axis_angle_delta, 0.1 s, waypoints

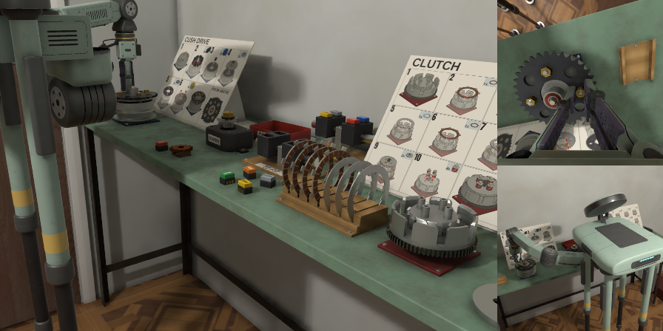R 531 487 110, 0 0 -100, 23 97 0, 13. Base. Camera -90 -1032 356, 57 76 -31, 81 -59 1

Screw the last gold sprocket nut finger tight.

position: 0.0 0.0 0.0; rotation: 0.00 0.00 -1.00 43.0; gripper: 0.0
base: 0.0 0.0 0.0
